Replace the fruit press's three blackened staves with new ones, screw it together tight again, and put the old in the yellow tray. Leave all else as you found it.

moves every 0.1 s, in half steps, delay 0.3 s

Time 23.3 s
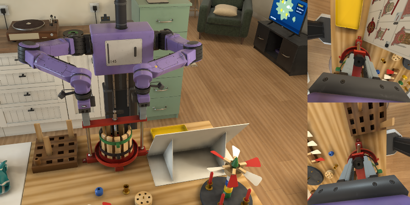C534 R433697500500600500460500592030e365640549 L494697514500600500541500409031e553638574

R502500502500374500500e498528498 L500500500500374500500e485462505
R502500502500374500500 L500500500500374500500
R502500502500372500500 L500500500500372500500e481462506
R502500502500372500500 L500500502500372500500
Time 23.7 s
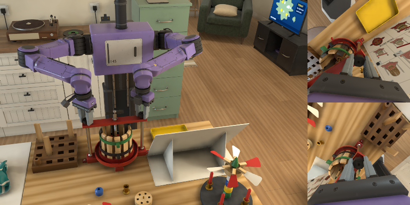C534 R433697500500600500410500543030e364643549 L494697514500600500590500457031e552633574

R502500502500372500500e500528498 L500500502500372500500e479464508
R502500502500372500500 L500500502500372500500
R502500502500380500500 L500500500500380500500e477468508
R500500502500418500500 L500500500500418500500
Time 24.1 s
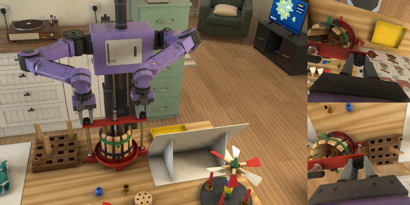C534 R433697500500600500410500455030e365649548 L494697514500600500589500545031e548624576

R500500502500460500500
hold
hold
L500500500500500500500
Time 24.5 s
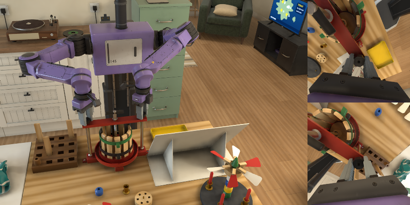C534 R433697500500600500454500411030e365652548 L494697514500600500546500589031e545619577

R500500502500502500512 L500500500500500500512
hold
hold
hold
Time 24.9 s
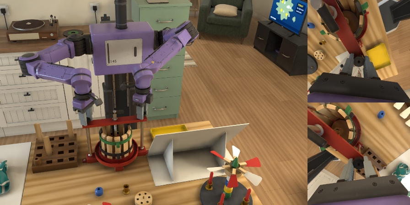C534 R433697500500600500458500409030e365652548 L494697514500600500542500591031e544619577

R502500500500508500500 L500500502500508500500
R502500500500546500500 L500500502500546500500
R502500500500592500500e500486502 L500500500500592500500e521530492
R500498500500622500500 L502500500500622500500
R500498500500632500500 L502500500500632500500e529546491
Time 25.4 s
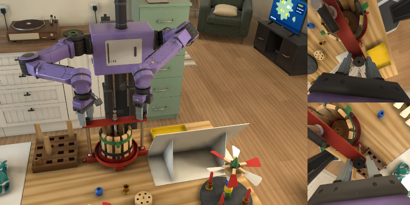C534 R433697501500600500455500411042e365651548 L494697514500600500545500589043e545619577

R500498500500632500500 L502500500500632500500
R500500500500634500500e500478504 L500500500500632500500e521546490
R500500500500634500500 L500500500500632500500
R500500500500634500500 L500500500500634500500e515544491
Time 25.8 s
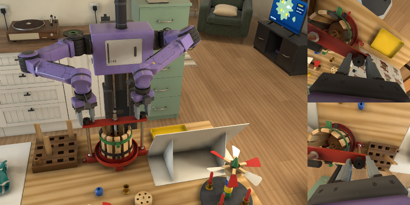C534 R433697501500600500410500456042e364648548 L494697514500600500590500544043e548625576

R500500500500632500500 L500500500500634500500
R500500500500632500500e502478502 L500500500500632500500e511546493
R500500500500632500500 L500500500500632500500
R500500500500632500500e504478502 L500502500500632500500e509546495
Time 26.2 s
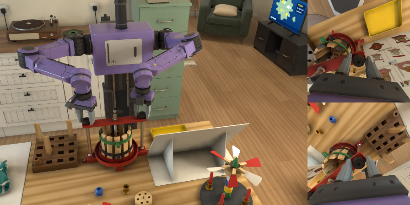C534 R433697501501600500408500538042e364643549 L494697514500600500593500462043e552633575

R500498500500632500500 L500500500500632500500
R500498502500634500500e506474503 L500502500498632500500e504544496
R500498500500634500500 L500500502498634500500
R500500502500634500500e508474503 L500500502500634500500e500546496
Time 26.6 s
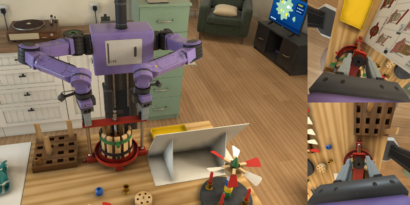C534 R433697500500600499467501594042e365639550 L494697514500600500533500406043e554640573

R500500500500632500500 L500500500500632500500
R500500500500632500500 L498500500500632500500e492548495
R500500500500632500500 L498500500500632500500
R500498500500634500500e512470505 L500500502500634500500
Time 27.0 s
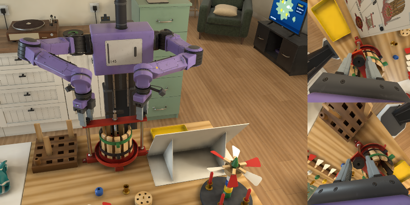C534 R433697500500600499549501587042e366633550 L494697514500600500451499413043e555648573

R500498502500634498500 L502500500498632500500
R500500500500632498500e511472507 L500502502498632500500e490542499
R500500500500632500500 L500500500500632500500
R500500500500632500500e519466508 L500500500500634500500e482546500
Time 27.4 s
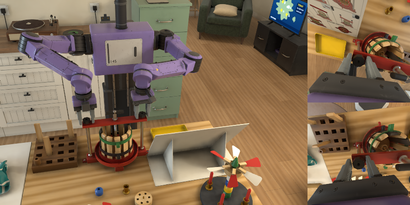C534 R433697501499600500598501521042e368627551 L494697514499600500402500478043e554656572

R500498500500634500500 L500500500500634500500
R500500502500626500500e519468508 L500502500500626500500e482542500
R500498502500586500500 L500500500500586500500
R500500500500540500500 L500500500500540500500
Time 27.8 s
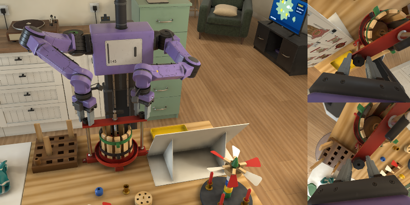C534 R433697500499600500574500433042e372619553 L494697514499600500426499567043e551665572

R500500500
hold
hold
R500500500500500500460 L500498502500500500460
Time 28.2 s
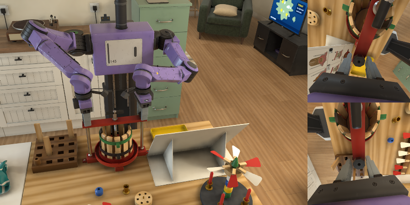C534 R433697501500600500534500406042e374616554 L494697514500600501466499594043e549668572

R500500500500500500460 L500498502500500500460
R500500502500500500469 L500500500500500500469
hold
R500500502500492500500 L500500500500492500500
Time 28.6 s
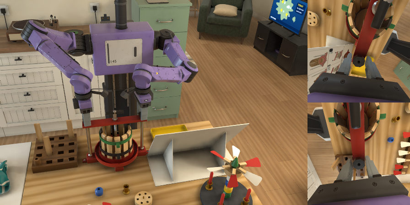C534 R433697500500600500534500406031e374616554 L494697514500600501466499594031e549668572

R500500502500452500500 L500500500500452500500
R500500502500408500500e483528492 L500498500500408500500e514474499
R500500500500376500500 L500498500500378500500
R500498500500368500500e477542490 L500498500500368500500e516464502
R500498500500366500500 L500498500500368500500
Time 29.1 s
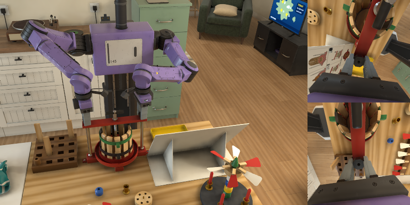C534 R433697501500600500542500409030e374617554 L494697514500600501458499591031e550667572

R500498500500368500500e481538492 L500498500500366500500e512462501
R500498500500366500500 L500498500500368500500
R500498500500366500500e487536493 L500500500500366500500e508462501
R500498500500366500500 L500500500500368500500
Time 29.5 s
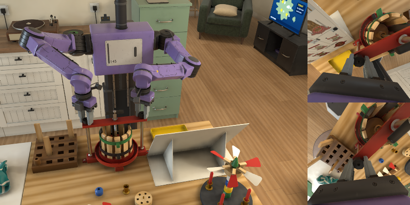C534 R433697501500600500597500477030e369625552 L494697514499600500403499523031e553658572

R502498500500368500500e489536493 L500500500500366500500e502460504
R502498500500368500500 L500500500500368500500
R502498500500368500500 L500498500500366500500e500462502
R502498500500366500500 L500498500500368500500
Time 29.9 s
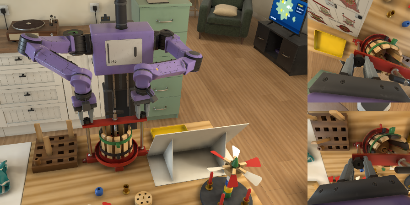C534 R433697501500600500587500549030e367630551 L494697514499600500413499451031e554653572

R502498500500366500500e494530495 L500498500500366500500e496462504
R502498500500366500500 L500498500500368500500
R502498502500368500500 L500498500500366500500e492460503
R502498502500368500500 L500498500500368500500
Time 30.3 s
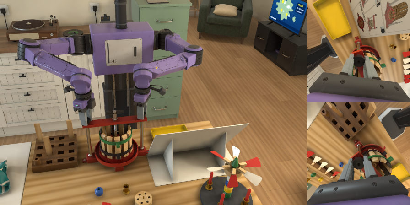C534 R433697500500600500511500599030e365637550 L494697514500600499489499401031e554643573

R502498502500366500500e496528496 L500498500500366500500e489460505
R502498502500366500500 L500500500500368500500
R502498502500366500500 L500500500500366500500e485460507
R502498502500368500500 L500500500500368500500
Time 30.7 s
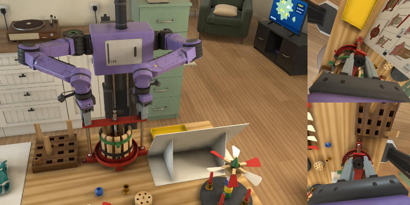C534 R433697500500600500442500581030e365640549 L494697514500600500559499419031e553637574

R502498502500366500500e500528498 L500500500500366500500e481462506
R502498502500366500500 L500500500500368500500
R502498502500366500500 L500500500500368500500e479462508
R502498502500368500500 L500500500500368500500
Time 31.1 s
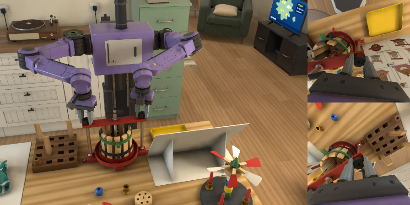C534 R433697500500600500400500499030e364646549 L494697514501600500600499501031e550627575

R500498502500374500500e502528498 L500498500500374500500e477464510
R500498502500414500500 L500500500500414500500
R500498502500458500500 L500500500500458500500
hold
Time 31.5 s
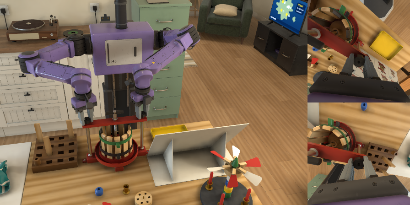C534 R433697500500600500427500432030e365650548 L494697514500600501573499568031e546622576

hold
hold
R500498502500500500512 L502500500500502500512
hold
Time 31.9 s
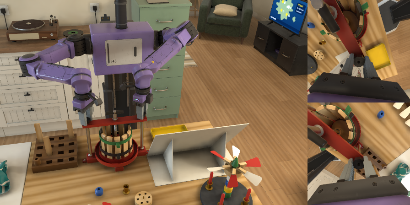C534 R433697500500600500458500409030e365652548 L494697514500600501542499591031e544619577

hold
hold
R500502500500526500500 L498500502500526500500
R500502500500572500500 L498500502500570500500e517522496
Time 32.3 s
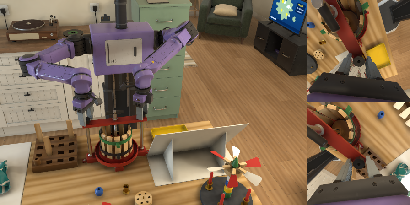C534 R433697501500600500458500409042e365652548 L494697514500600501542499591043e544619577

R500500500500612500500 L500500500500610500500
R502500500500630500500 L502498500500630500500e527542491
R502498500500632500500 L502498500500634500500
R500500500500632500500e500478502 L500500500500632500500e523546490
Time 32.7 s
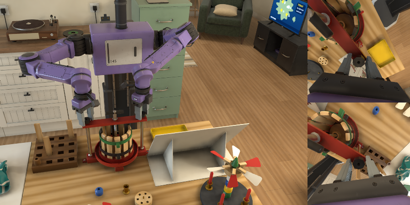C534 R433697501500600500436500423042e365651548 L494697514500600501564499577043e545620577

R500500500500632500500 L500500500500632500500
R500500500500632500500 L500502500500632500500e519546492
R500498500500634500500e500476504 L500500500500634500500
R500498502500634500500 L500500500500632500500
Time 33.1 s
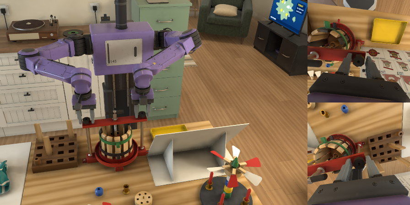C534 R433697501500600500400500507042e364645549 L494697514500600500600500493043e551630575

R500500502500634500500 L500500500500632500500e511542495
R500500500500632500500 L500500500500632500500
R500500500500632500500e504476502 L500500500500634500500e509546495
R500498500500632500500 L500500500500634500500
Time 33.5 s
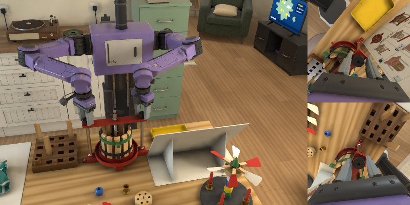C534 R433697501500600500439500580042e365640549 L494697514500600500561500421043e553637574

R500500500500632500500 L500500500500632500500e504544496
R500500500500634500500 L500500500498632500500
R500500500500634500500e508476503 L500500502498632500500e500544500
R500498500500634500500 L500500502500632500500
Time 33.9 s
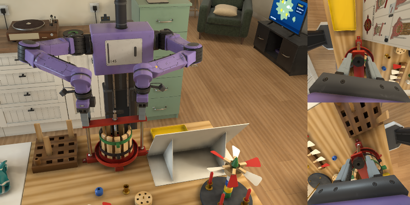C534 R433697501500600499519501598042e365635550 L494697514500600500481500402043e554645573

R500500502500632500500 L500500500500632500500e492544495
R500498500500632500500 L500500500500634500500
R500500500500632498500e512470505 L500502500500634500500e492546497
R500498500500632500500 L500500500500632500500
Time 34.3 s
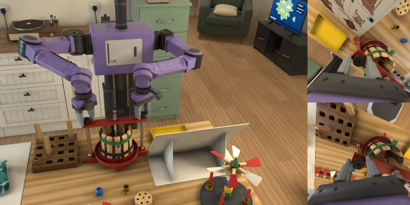C534 R433697501499600499580501559042e367632551 L494697514500600500420500440043e554651573

R500500502500632500500e513470507 L500500500500632500500e488544499
R500498500500634500500 L500500500500632500500
R500500500500634500500e517466508 L500502502500634500500e484544500
R500498500500634500500 L500500500500632500500
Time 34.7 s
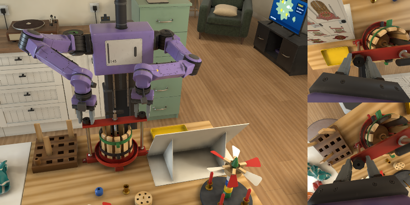C534 R433697501499600500598501480042e369625552 L494697514500600500402500520043e553658572

R500500502500608500500 L500500502500608500500
R500500500500562500500 L500500500500562500500
Re500498502 Le496512502
hold
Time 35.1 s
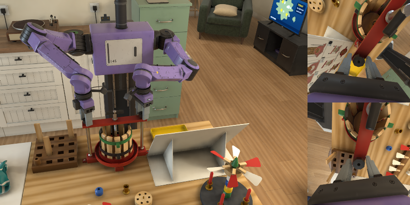C534 R433697501499600500543501410042e374617554 L494697514500600501457499590043e550667572

hold
L498500500500500500500
hold
hold
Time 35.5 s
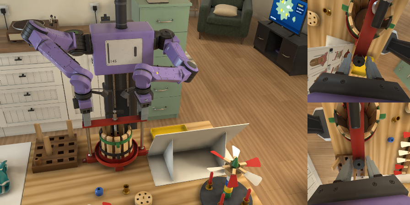C534 R433697500500600501534501406042e374616554 L494697514500600501466499594043e549668572

R500498500500500500460 L500500502500500500460
R500500500500500500460 L500500502500500500460
R500500500500500500460 L500500500500500500469
hold
R500500502500474500500 L500500500500474500500
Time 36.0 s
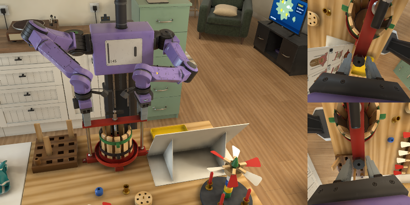C534 R433697501500600501534501406041e374616554 L494697514500600501466499594031e549668572

R500500502500430500500e484522496 L500498500500430500500e512480499
R500500502500390500500 L500498500500390500500
R500500500500372500500e477540492 L500498500500372500500e516462502
R500500500500366500500 L500498500500368500500
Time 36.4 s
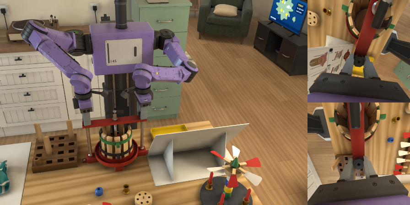C534 R433697501499600501542501409030e373618553 L494697514500600501458499591031e550667572

R500500500500366498500e479540492 L500498500500366500500e512460501
R500500500500366498500 L500498500500366500500
R500500500500368500500e483540492 L500498500500366498500e508462499
R500500500500368500500 L500498500500368498500
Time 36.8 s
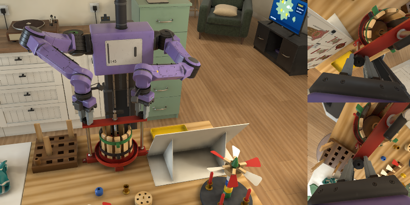C534 R433697501499600500590501457030e370623552 L494697514499600500410499543031e552661572

R502500500500368498500 L500498500500368500500e506460503
R502500500500366498500 L500498500500368500500
R502500500500366500500e490532495 L500498500500366500500e500460502
R502500500500366500500 L500498500500366500500
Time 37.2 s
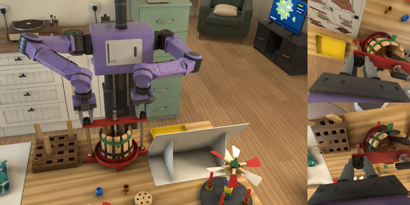C534 R433697501499600500587501549030e367631551 L494697514499600499413499451031e554652573

R502500500500368500500 L500498500500368500500e496462502
R502500500500368500500 L500498500500368500500
R502500502500368500500e494530495 L500498500502368500500e493460505
R502500502500366500500 L500498500500366500500
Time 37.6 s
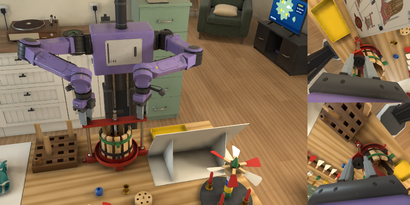C534 R433697500500600499521501598030e365636550 L494697514500600499479499402031e555644573

R502500502502366500500 L500498500500366500500e491462505
R502500502500366500500e498528496 L500498500500366500500
R502500502500368500500 L500498500500368500500
R502500502500368500500e500528496 L500498500500368500500e483458506
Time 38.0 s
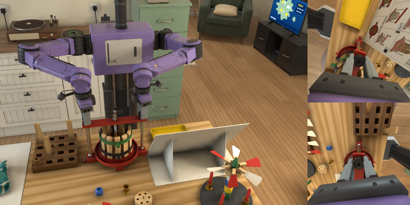C534 R433697500500600499441501581030e364641549 L494697514501600499559499419031e553636574

R502500502500366500500 L500498500500368500500
R502500502500366500500e502528496 L500498500500366500500e481460508
R502500502500366500500 L500498500500366500500
R502500502500366500500 L500498500500366500500e479462510
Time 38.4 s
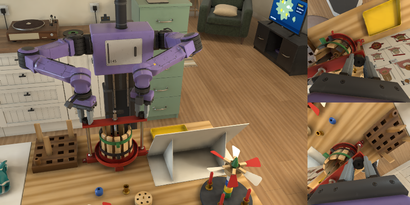C534 R433697500501600500402501521030e364645549 L494697514501600500598499480031e551630575

R502500502500366500500 L500498500498368500500
R500500502500392500500e502526496 L500498500498394500500
R500500502500438500500 L500498500498438500500
hold
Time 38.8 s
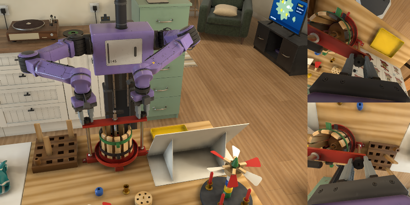C534 R433697500500600500420501440030e364649548 L494697514501600501580499560031e547623576

R500500502500496500500
hold
hold
hold
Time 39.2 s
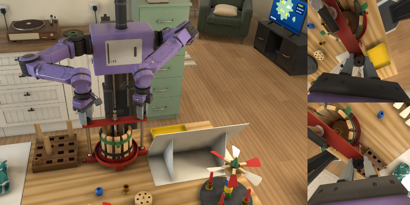C534 R433697500500600501458501409030e365653548 L494697514500600501542499591031e544618577

R500500502500500500512 L500498500500500500511
hold
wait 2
R500500500500508500500 L500502500498508500500
R500500500500546500500 L502502500500546500500e517518496
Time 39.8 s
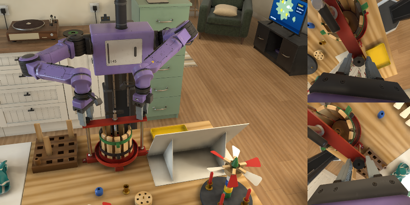C534 R433697501500600501458501409042e365653548 L494697514500600501542499591042e544618577

R500498500500592500500 L500500502500592500500
R502498500500622500500 L502500502500622500500e529540491
R502498500500632500500 L500500500500632500500
R500500500500632500500e500478502 L502500500500632500500e525546490
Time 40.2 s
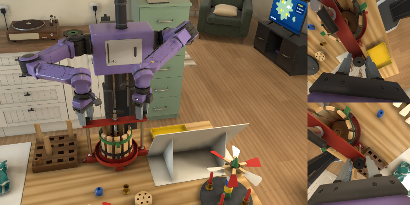C534 R433697501500600501444501417042e364651548 L494697514500600501556499583042e546621577

R500498500500634500500 L500500500500632500500
R500500500500634500500 L500500500500632500500e521546492
R500500500500634500500 L500500500500634500500
R500500500500632500500e502478502 L500500500500634500500e515546491
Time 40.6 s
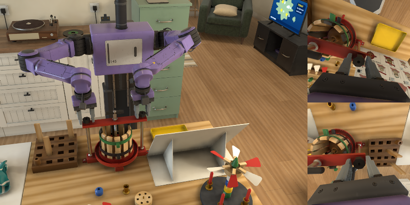C534 R433697501501600500401501486042e364646549 L494697514501600500599499514042e550628575

R500500500502632500500 L500500500500632500500
R500500500502632500500 L500500500500632500500e509544493
R500498500500634500500 L500500500500632500500
R500498500500634500500e504476504 L500500500500632500500e507546495
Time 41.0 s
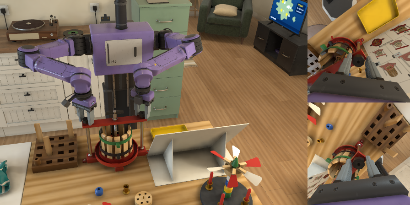C534 R433697501501600499424501565042e364641549 L494697514500600500576500435042e553636574

R500498502500632500500 L500500500500632500500
R500500502500632500500 L500500500500634500500e501546494
R500500500500632500500e508472503 L500500500500634500500
R500500500500634500500 L500500502498634500500
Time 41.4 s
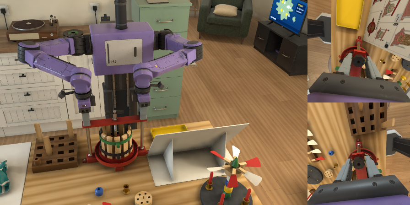C534 R433697500500600499488501599042e365637550 L494697514500600500513500401042e554642573

R500500500502634500500e512472503 L500502502498632500500e498542498
R500498500500632500500 L500500500500632500500
R500500500500632500500e512470505 L498500500500632500500e490544497
R500500500500632500500 L500500500500632500500
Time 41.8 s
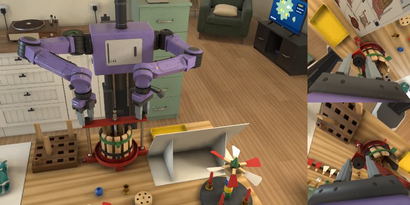C534 R433697501500600499574501568042e367631551 L494697514499600500426499432042e555652573

R500500502500634500500e514468505 L500502502500632500500e492544497
R500498502500634500500 L500500500500632500500
R500498502500632500500e517466508 L500500500500634500500e484544498
R500500500500632500500 L500500500500634500500
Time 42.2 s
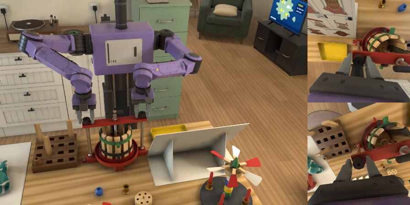C534 R433697500499600500600501490042e369624552 L494697514499600500400499510042e553659572

R500500500500624500500e519468508 L500500502500626500500e482542500
R500500500500586500500 L500500500500586500500
R500498500500542500500 L500500500
hold
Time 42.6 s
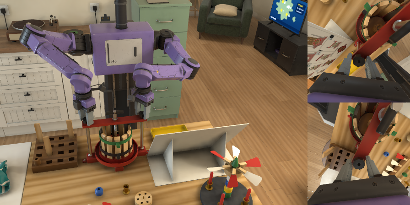C534 R433697501499600500567501426042e372619553 L494697514500600501433499575042e551665572

hold
hold
R500500500500498500460 L500500500500500500460
R500500500500500500460 L500500500500500500460
